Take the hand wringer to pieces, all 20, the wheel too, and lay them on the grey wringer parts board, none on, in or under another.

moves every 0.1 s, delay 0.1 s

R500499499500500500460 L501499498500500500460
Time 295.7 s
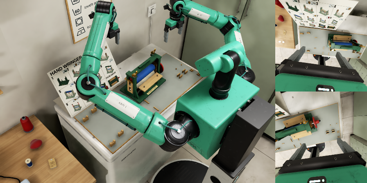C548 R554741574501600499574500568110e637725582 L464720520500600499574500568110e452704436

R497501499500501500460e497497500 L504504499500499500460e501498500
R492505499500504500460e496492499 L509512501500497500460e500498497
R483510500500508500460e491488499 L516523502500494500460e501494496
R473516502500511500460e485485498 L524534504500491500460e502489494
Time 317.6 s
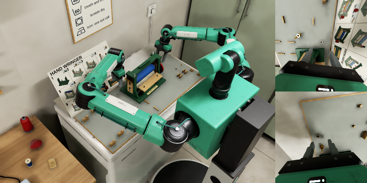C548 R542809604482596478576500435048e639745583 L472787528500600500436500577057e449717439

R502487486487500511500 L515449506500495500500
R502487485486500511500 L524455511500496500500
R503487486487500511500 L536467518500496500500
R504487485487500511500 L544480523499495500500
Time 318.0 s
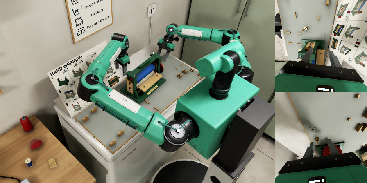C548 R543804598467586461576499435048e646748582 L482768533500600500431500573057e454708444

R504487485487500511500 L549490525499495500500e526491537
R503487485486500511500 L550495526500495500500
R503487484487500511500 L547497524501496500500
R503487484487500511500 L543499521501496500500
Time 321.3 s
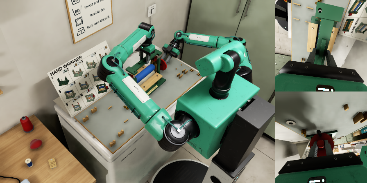C548 R545804587447557437576500435025e656758578 L512767550500600499424500565035e471705466

Le503498502
L500498498
hold
hold
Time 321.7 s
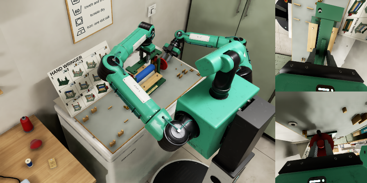C548 R545804588447557437576500435025e656758578 L512766550500600499424500565035e471705466

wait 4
R502497497504497497500 L496496491500504500500
R504495495509493494500 L492495483500508500500
R505492493512490492500 L487493475500512500500
R506492492513490491500 L484493469500515500500
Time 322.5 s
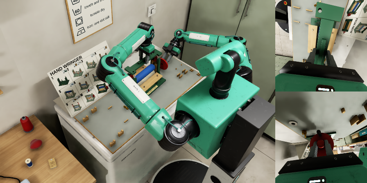C548 R546803587454565439580500440025e654755579 L510766546500600499429500571035e467704461

R507492493513490491500 L482494467500516500500
R508493494513489491500 L482496466500516500500
R508494494514489492500e490485504 L483497467500517500500
R508493493515489493500 L483499467500517500500
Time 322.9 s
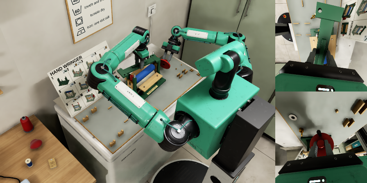C548 R549801584472580447588500453025e651749580 L503764532500600500448500586035e458705448

R508494493515490493500 L483501467499517500500
R508495493515490494500 L483503467499516500500e484506472
R508496493515489495500 L483505468500516500500e485506471
R508498493515489495500 L484508468500516500500e485509470
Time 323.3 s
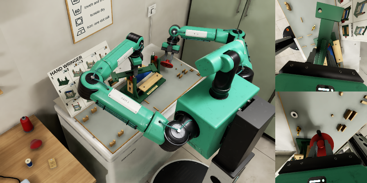C548 R552799582487592463595500467025e650744581 L495766519500600500471500596035e450707435

R507500493515490495500 L484512469500517500500e486513472
R507501492515490496500 L484515471500517500500e487515473
R507502493515489497500 L486518473500516500500e489514475
R507505495516489498500 L488521474499516500500e490515477
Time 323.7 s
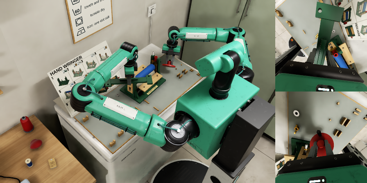C548 R556800579497599483598500482025e650742581 L488772507500600500496500600035e444712423

R505507496516489498500 L489524477499517500500e492516481
R504508497516490499500 L489526480500517500500e493519483
R503508498516490500500 L490528481500516500500e493518482
R502509499516489500500 L491529482500516500500e494516483
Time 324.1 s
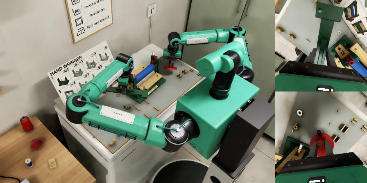C548 R558803578500600506600500498025e650741581 L484783498500600500521500598035e441720415

R501509500516489501500 L492529483500517500500
R501509501516490501500 L492530483500517500500
R501509501516490502500 L492529484500516500500
R500509501516489503500 L493530484500516500500
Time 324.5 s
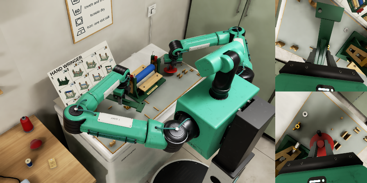C548 R558807579497596529599499513025e650743581 L480796491500600500544500590035e439727408

R499508501515489503500 L494530486500516500500
R499508502515490504500 L495531488500516500500
R499510502513491504500 L496530492500514500500e499511497
R499510501511493503500 L498525496500510500500
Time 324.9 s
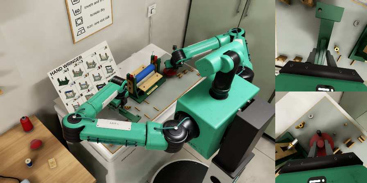C548 R557811580486586548596500528025e652745581 L477810486501600499564500577035e438733404

R500509500506496502500 L500516498500506500500
R500507499502498501515 L501510498500502500514
R501504499500500500510 L501503499500500501510
R501501499500500500500
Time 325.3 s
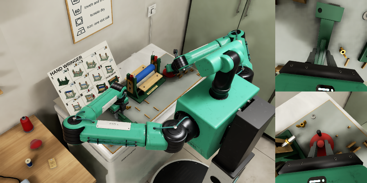C548 R557815580481582553594500534035e652747581 L477817485501600499570500572049e438735405

L501499499500500500500
hold
hold
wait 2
R501499500
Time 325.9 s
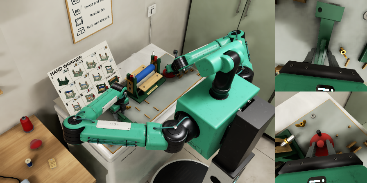C548 R557816580481582553594500533035e652747580 L477817485500600499570500572045e438735405

hold
hold
hold
R500489499 L500489500
R500478499 L500478501
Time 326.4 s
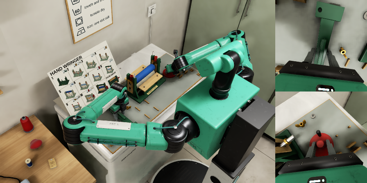C548 R557815581482583553594500533035e653747580 L477817485500600499570500572045e438735405

R500466498498498499500 L500463505
R500459497495495498509 L501454510500499500500
R498455496491491496500e508475500 L500450520
R495457495488489494500 L500453526500499500500e504477521
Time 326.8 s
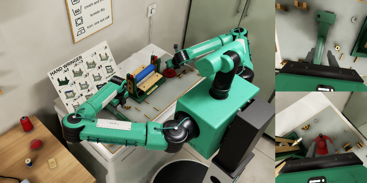C548 R557801580481585548593500538044e656739580 L477801489500600500569500572045e439728407

R491458495487488493500 L499454531500499500500e506476527
R487460493487488493500 L500455533500498500500
R483462491488488493500 L504458534
R478463490488488492500 L509461535500499500500
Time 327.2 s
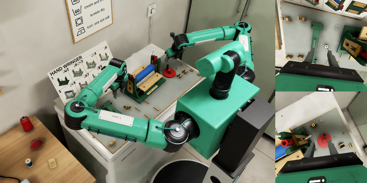C548 R552784578482594528584500554044e652731581 L476782502500600499567500574045e442718418

R474465490489488491500 L517466537500499500500
R472470489489488491500 L523472538500498500500
R469475489490488491500 L528480536e519486543
R468481489490489491500 L531487532501499500500
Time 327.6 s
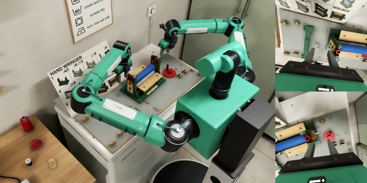C548 R541770574491599509573500568044e635724582 L484769519500600499566501575045e449712435

R474488490493491493500 L525494522501499500500
R482495493496494495500 L516497513
R491498496 L508499505
hold
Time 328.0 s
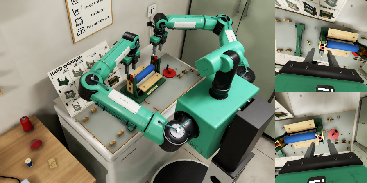C548 R531766571500600500565500576044e622723582 L493767528500600499565500576045e453710444

R501499498500500500500
hold
R500501499 L500500499
R500508499 L500507499
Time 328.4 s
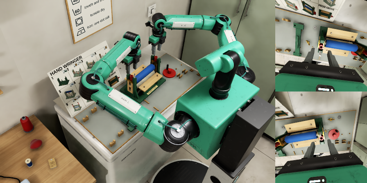C548 R531766571501600499565500576044e622723582 L493767528500600499565500576045e453710444

R500516499 L501516499
R501525499 L501526499
R501530499 L501530499
R501525499e500509501 L500525499
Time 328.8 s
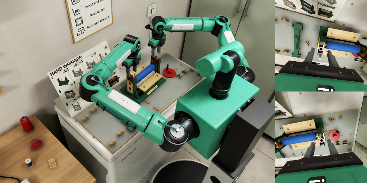C548 R531775571501600499565500576044e623727583 L494775528500600499565500576045e452715445

R500515499 L500515498
L501506498
R501501498
L500499499
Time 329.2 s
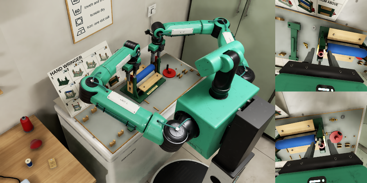C548 R531781571501600499565500576044e623728583 L494781528500600499565500576045e452717445

R500499499500500500460 L500499499500500500460
R500499499500500500460 L500499499500500500460
R500499499500500500460 L500499499500500500465
R500499499500500500479
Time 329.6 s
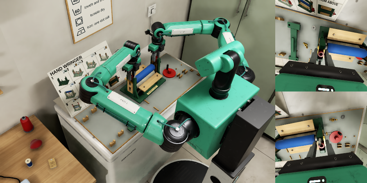C548 R531781571501600499565500576020e623728583 L494781528500600499565500576019e452718445

R500498499
R500494499 L501495498
R500489499 L501489498
R501481498 L500481499
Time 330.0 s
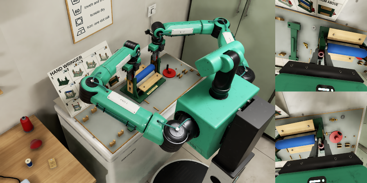C548 R531780571501600499565500576019e623728583 L494780528500600499565500576019e452717445

R501476498 L500477499e503488500
R501479499 L500480498
R500486499 L501486498
L500493499
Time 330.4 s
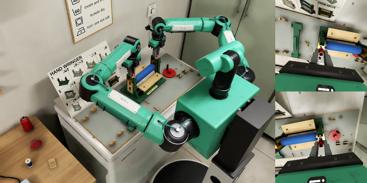C548 R531771571501600499565500576019e623724582 L494772527500600499565500576019e452712444

hold
hold
hold
hold
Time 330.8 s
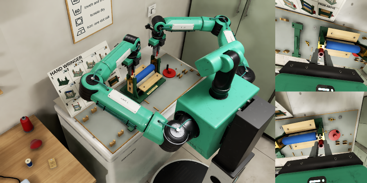C548 R531771571501600499565500576019e623724582 L494771528500600499565500576019e453712444

hold
R507496494 L492498498
R516494489 L482497497
R528496483 L468501496
R536503478 L458508495
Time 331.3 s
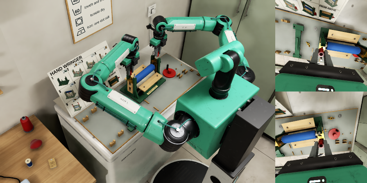C548 R535770568500600499565500576019e628724583 L488771527501600499565500576019e451713441

R536517478 L456519495
R531530482e526512500 L458529495
R524541487 L464536496e493519492
R518545491 L469540497e494520494
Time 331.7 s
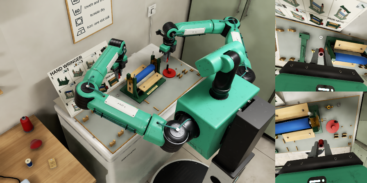C548 R549779561500600500565500576019e640729583 L471780526501600499565500576018e447720435

R515548492 L474543497e496520499
R514548494 L480546497e497523500
R512548494 L486547498
R510547495 L491548498
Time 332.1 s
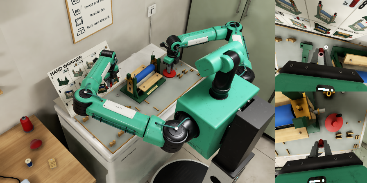C548 R555799558501600499565500576019e645737582 L460799525501600499565500576018e445729434

R506541497 L496542498
R503532498 L499533499
R502520498 L500520499
R501511499501500501514 L500511499500500500515
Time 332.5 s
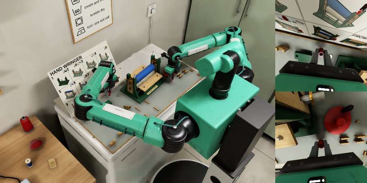C548 R558815557501600499565500576019e645744582 L459816525501600499565500576018e445737436

R500503499500500500510 L500503499500500500511
R500500499500500500500
hold
hold
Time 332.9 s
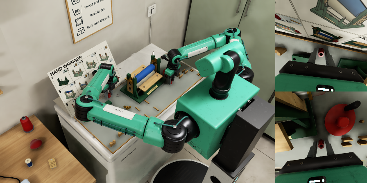C548 R558817557501600499565500576029e645745582 L458818525500600499565500576029e445738436

L501499499
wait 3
R500489499 L501489499
R500478499 L501476499
R497464501 L506460499
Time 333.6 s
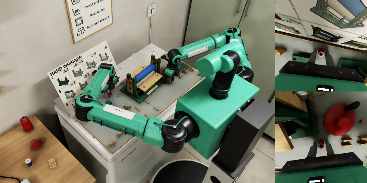C548 R558815557500600500565500576029e646743582 L459815525501600499565500576029e445736435

R493454503500500500519 L512450499501500500519
R487449506e488477502 L519446501e501487501
R483450508 L523448501e505473506
R479451510 L526449501
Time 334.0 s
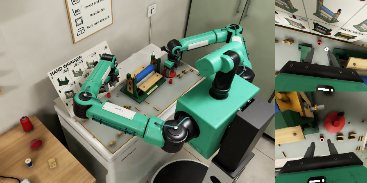C548 R554796559500600500565500576048e643734583 L465795525501600500565500576048e445726435

R479453510 L528449501
R476454512 L533453501
R473456513 L536456502
R470463514 L540466502
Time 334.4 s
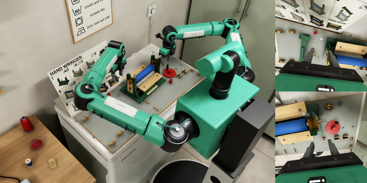C548 R544776564500600499565500576048e633727583 L477774526500600500565500576048e449715438

R469472515e469485498 L542477502e513483518
R475484513 L534490502e511490517
R484493508 L522497501
R492498503 L511500499500500500500
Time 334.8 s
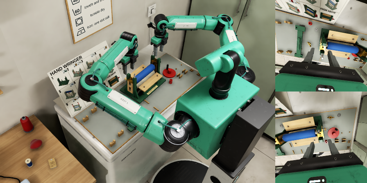C548 R533767571501600499565500576048e623722582 L492767528500600500565500576048e453710443

L504500499
hold
hold
R501506499 L500505499
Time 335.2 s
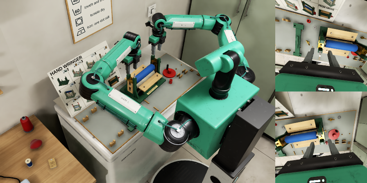C548 R531766571500600499565500576048e623722582 L494767528500600500565500576048e453710444

R501514499 L500513498
R500525499 L500526498
R500533499 L500534499
R500533499 L500533499
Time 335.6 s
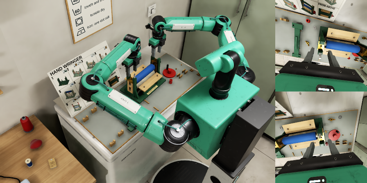C548 R531774571500600499565500576048e623727583 L494775528500600499565500576048e452715444

R500527499 L501527498
R501518498 L501518498
R501511498 L500511498
L500504499
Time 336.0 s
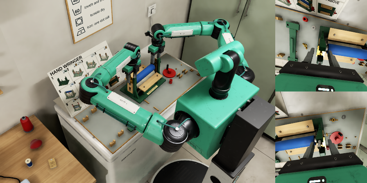C548 R531785571500600499565500576048e623731583 L494785527500600499565500576048e451720445

R500500499
hold
R500499499500500500460 L501499499500500500460
R500499499500500500460 L501499499500500500460
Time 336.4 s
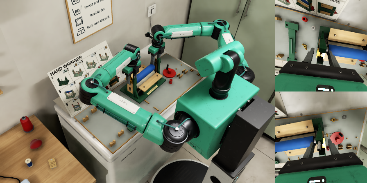C548 R531786571500600499565500576048e623731583 L494786528500600499565500576044e451720445

R500499499500500500460 L500499499500500500460
L500499499500500500472
hold
R501499498500500500460
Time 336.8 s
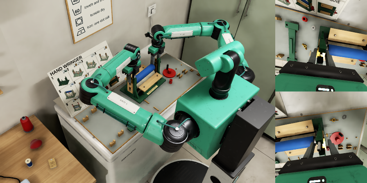C548 R531786571500600499565500576029e623731583 L494786528500600499565500576028e451720445

R501499498500500500471
hold
R500496499 L500496498
R500490499 L500490498
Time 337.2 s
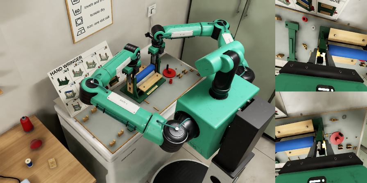C548 R531786571500600499565500576028e623731583 L494786528500600499565501576028e451720445

R500478498 L501479499
R501465498e497482498 L501466499e504482500
R501457498 L501457499
R501457499 L501456498
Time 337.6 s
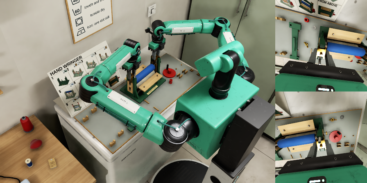C548 R531773571500600499565500576028e623725582 L494773528500600499565500576028e452713444

R500465499 L500465498
R500476499 L500477499
R500486499 L500487500
R500494499 L500494499
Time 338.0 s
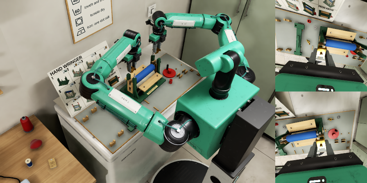C548 R531763571501600499565500576028e622721582 L494763528500600499565501576028e453709444

hold
hold
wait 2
R504503506 L497502495500498500500
R508508515 L492506491500496500500
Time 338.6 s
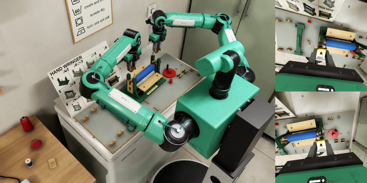C548 R531762571500600499565500576028e623721582 L493763528500600499565501576028e453709443

R514515526 L485514486500494500500
R518520535 L480520483500491500500
R520523539 L478526481500489500500e488512480
R521524539 L479530482500489500500e489513481
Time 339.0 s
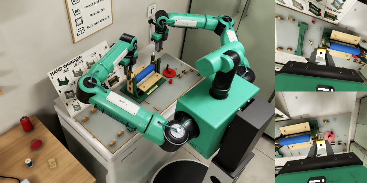C548 R537770584500600499565501576028e631726583 L487770522500600499557501582028e449713436

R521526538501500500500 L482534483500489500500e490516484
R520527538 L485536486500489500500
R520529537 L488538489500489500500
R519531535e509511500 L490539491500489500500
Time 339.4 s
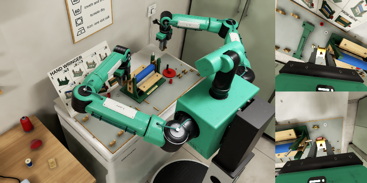C548 R546782601500600499565500576028e638732583 L479785516500600499542501591028e445720430

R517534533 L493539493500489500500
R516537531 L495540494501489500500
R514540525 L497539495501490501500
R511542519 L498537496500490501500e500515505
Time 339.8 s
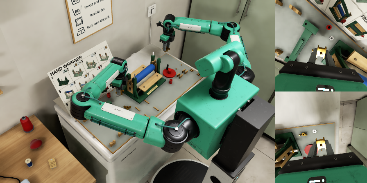C548 R553797615500600499565501576028e641738583 L476802514501600499527500596028e443728429

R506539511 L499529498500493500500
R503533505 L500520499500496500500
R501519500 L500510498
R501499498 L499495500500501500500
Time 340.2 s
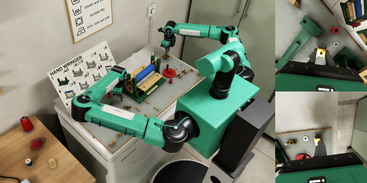C548 R555809619499600500565501576000e640742583 L476813513500600499519501598028e443732430

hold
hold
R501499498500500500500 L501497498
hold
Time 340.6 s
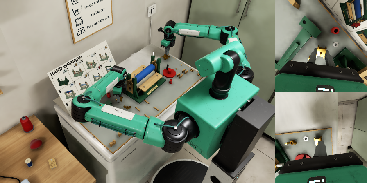C548 R555809619500600499565501576000e640742583 L476812513500600499520501598028e443731430

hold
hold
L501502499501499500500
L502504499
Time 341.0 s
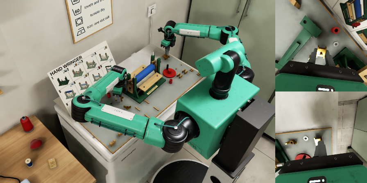C548 R555809619500600499565501576000e640742583 L476812513500600499520501598028e443731430

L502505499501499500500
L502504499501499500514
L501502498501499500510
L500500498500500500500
